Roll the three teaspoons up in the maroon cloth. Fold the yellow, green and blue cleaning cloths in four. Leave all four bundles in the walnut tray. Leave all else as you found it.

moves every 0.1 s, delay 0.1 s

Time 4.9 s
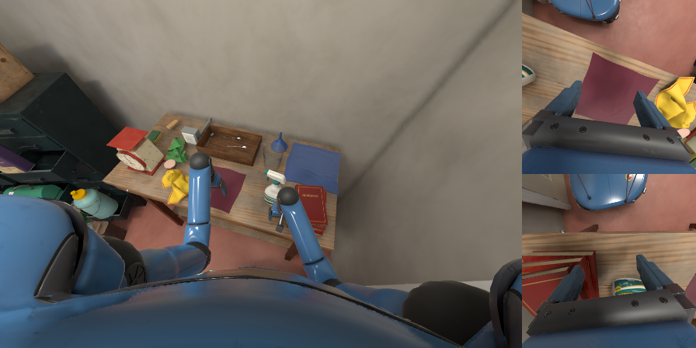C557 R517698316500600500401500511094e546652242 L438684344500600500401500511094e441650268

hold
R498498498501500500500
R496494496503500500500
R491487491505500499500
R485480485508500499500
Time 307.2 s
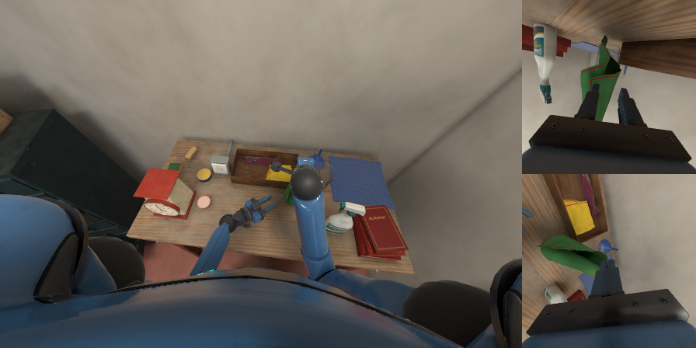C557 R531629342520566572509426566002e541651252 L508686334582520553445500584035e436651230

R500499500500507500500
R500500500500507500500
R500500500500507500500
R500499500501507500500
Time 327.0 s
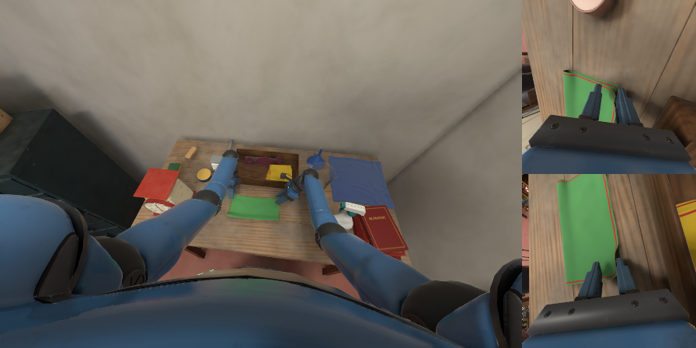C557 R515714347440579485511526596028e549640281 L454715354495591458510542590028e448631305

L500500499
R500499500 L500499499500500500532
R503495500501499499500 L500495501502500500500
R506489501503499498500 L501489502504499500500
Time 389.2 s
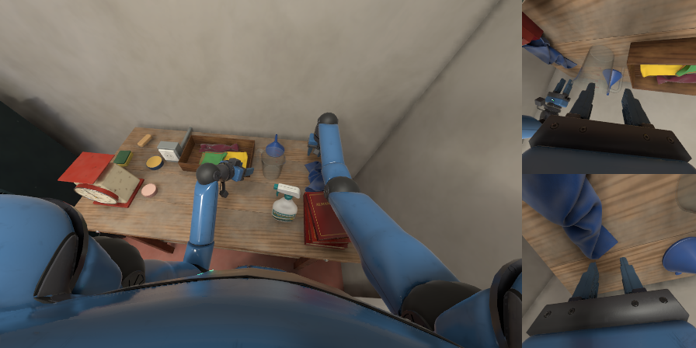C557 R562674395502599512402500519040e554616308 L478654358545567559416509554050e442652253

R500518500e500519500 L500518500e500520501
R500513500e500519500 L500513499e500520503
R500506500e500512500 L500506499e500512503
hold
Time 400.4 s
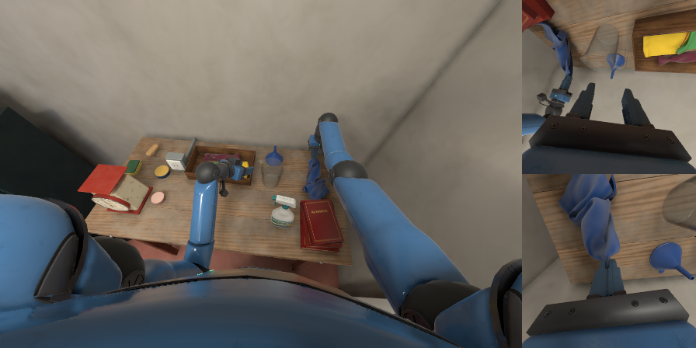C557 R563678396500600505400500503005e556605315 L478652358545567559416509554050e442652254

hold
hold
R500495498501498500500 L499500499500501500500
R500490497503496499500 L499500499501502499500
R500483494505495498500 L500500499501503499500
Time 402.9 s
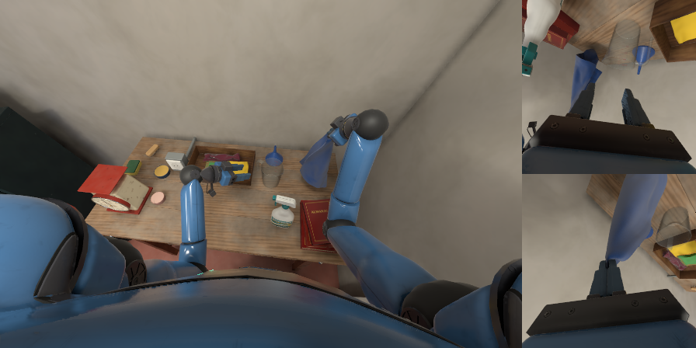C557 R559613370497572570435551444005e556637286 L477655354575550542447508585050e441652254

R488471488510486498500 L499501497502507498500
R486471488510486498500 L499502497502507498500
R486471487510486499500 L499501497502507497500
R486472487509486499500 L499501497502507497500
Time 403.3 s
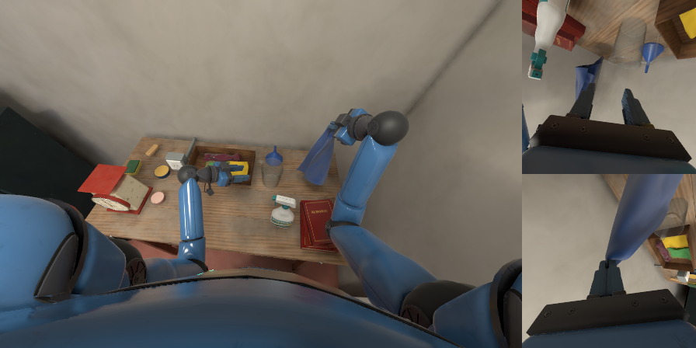C557 R554600365483561578449562440005e558636286 L476656353581546535457507590050e440652257

R485474487509486499500 L499501497503507498500
R481478488507486500500 L499502497503507498500
R476484488505487501500 L499502496502508497500
R472491488503488502500 L498501496503508497500
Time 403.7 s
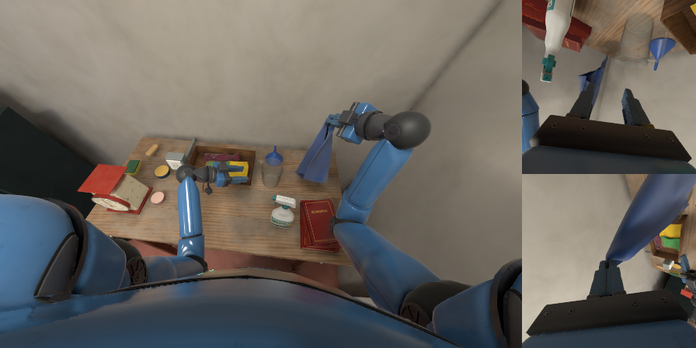C557 R546589359467552579462570439005e560635288 L476657351587541528467505594050e439652259

R468495489501488502500 L498502496503509497500
R466497489501488502500 L498502496503509497500
R467498489501488503500 L498501496503509497500
R474498491500491503500 L499501496502507498500
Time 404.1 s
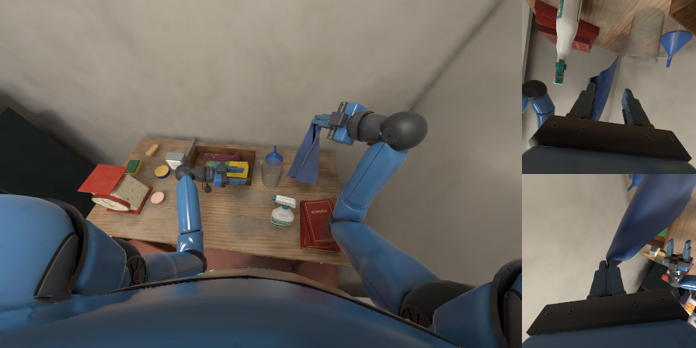C557 R532587354451548573472570435005e557635288 L475657349592536518481501598050e438651263

R483499494500494501500 L499501498501504499500
R492499496500496500500 L499501499501502499500
L500500499
hold
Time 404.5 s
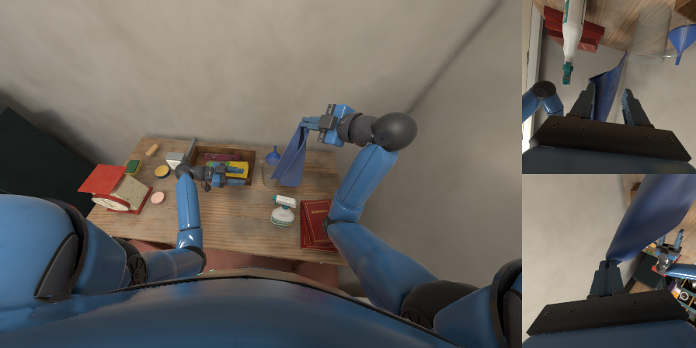C557 R525587352445547569476570432005e555635288 L475658349593534513486500599050e438651264

hold
hold
hold
hold
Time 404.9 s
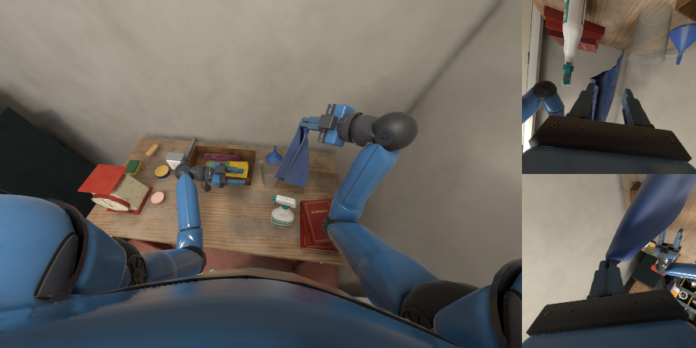C557 R525587352445547568476570432005e555635288 L475658349593534513486500599050e438651264

hold
hold
hold
hold
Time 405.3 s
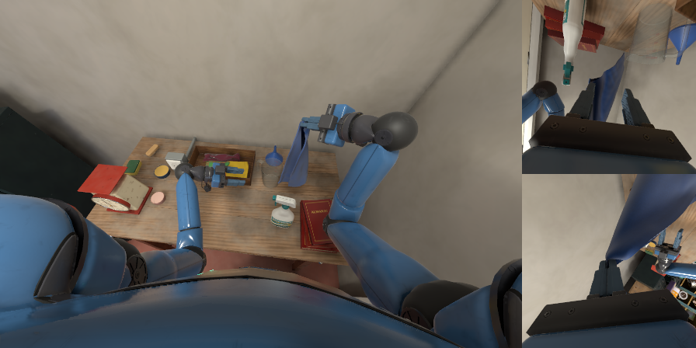C557 R525587352445547568476570432005e555635288 L475658349593534513486500599050e438651264

hold
hold
hold
hold
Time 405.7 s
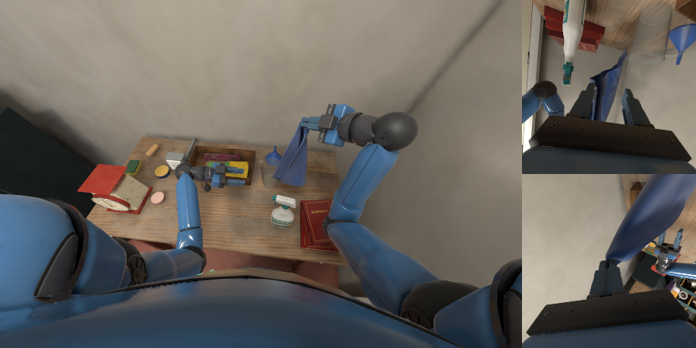C557 R525587352445547568476570432005e555635288 L475658349593534513486500599050e438651264

hold
hold
hold
hold
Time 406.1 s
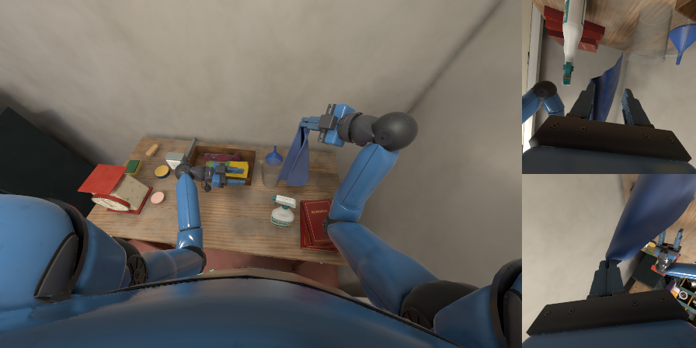C557 R525587352445547568476570432005e555635288 L475658349593534513486500599050e438651264

hold
hold
hold
hold
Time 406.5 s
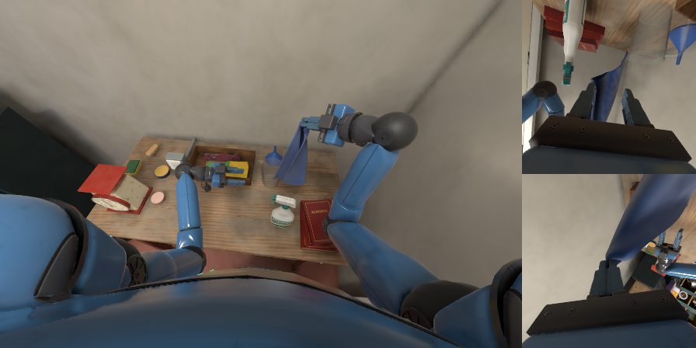C557 R525587352445547568476570432005e555635288 L475658349593534513486500599050e438651264

hold
hold
hold
hold
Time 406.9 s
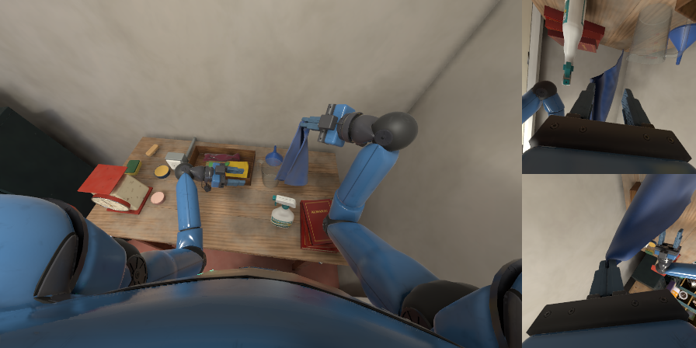C557 R525587352445547568476570432005e555635288 L475658349593534513486500599050e438651264

hold
hold
hold
hold
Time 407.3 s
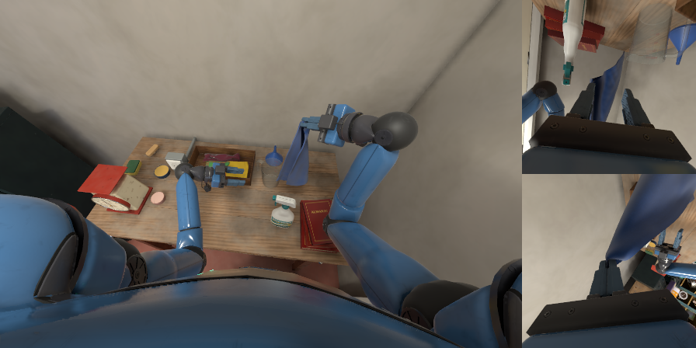C557 R525587352445547568476570432005e555635288 L475658349593534513486500599050e438651264

hold
hold
hold
hold
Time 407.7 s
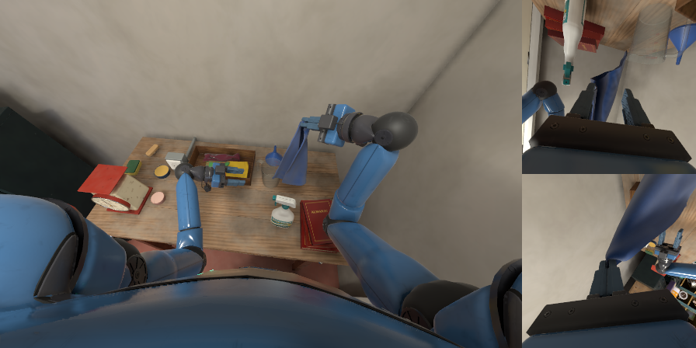C557 R525587352445547568476570432005e555635288 L475658349593534513486500599050e438651264

hold
hold
hold
hold
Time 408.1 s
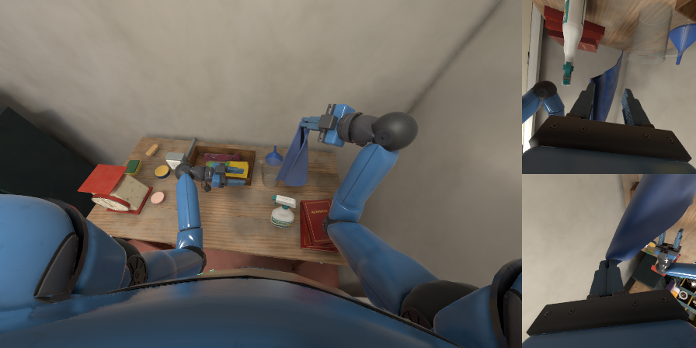C557 R525587352445547568476570432005e555635288 L475658349593534513486500599050e438651264

hold
hold
hold
hold
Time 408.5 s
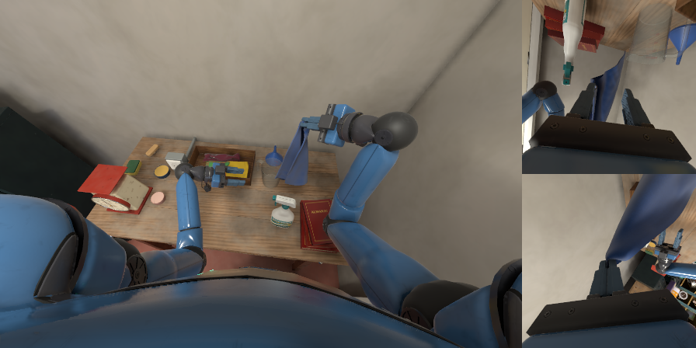C557 R525587352445547568476570432005e555635288 L475658349593534513486500599050e438651264

hold
hold
hold
hold
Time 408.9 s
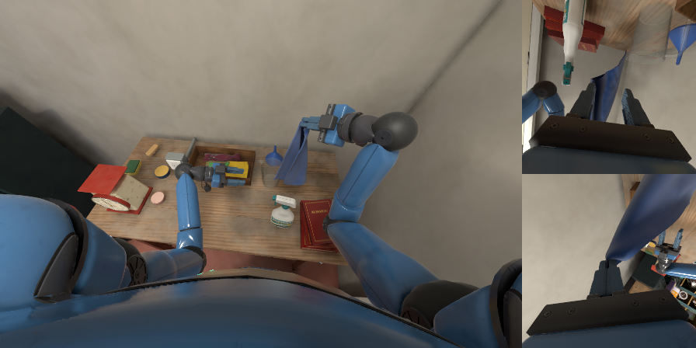C557 R525587352445547568476570432005e555635288 L475658349593534513486500599050e438651264

hold
hold
hold
hold
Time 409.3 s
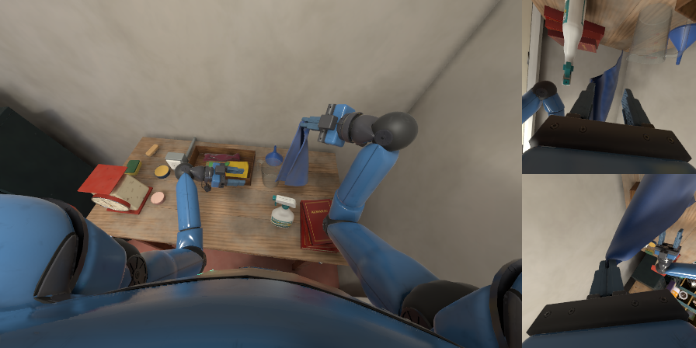C557 R525587352445547568476570432005e555635288 L475658349593534513486500599050e438651264

hold
hold
hold
hold
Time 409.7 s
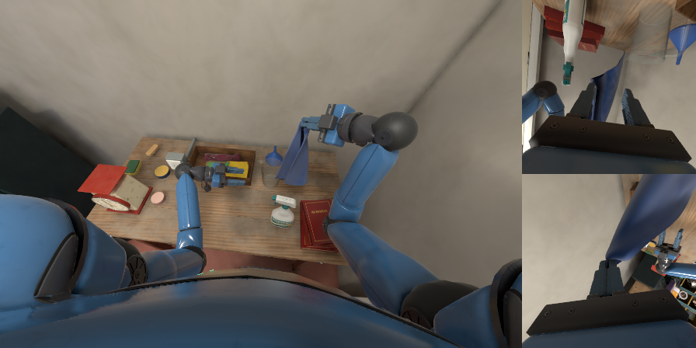C557 R525587352445547568476570432005e555635288 L475658349593534513486500599050e438651264

hold
hold
hold
hold
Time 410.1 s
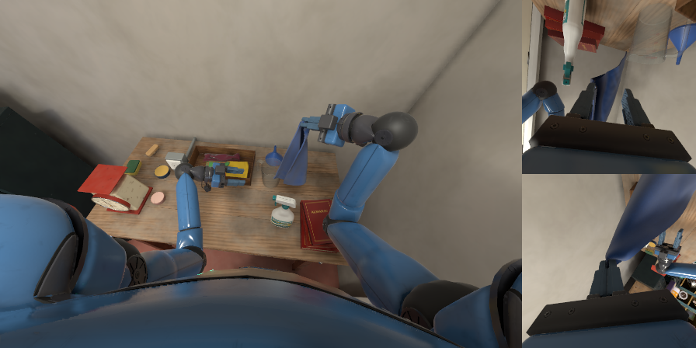C557 R525587352445547568476570432005e555635288 L475658349593534513486500599050e438651264

B500501500
B500506500
B500515500
R497500500500500500500 B499525500
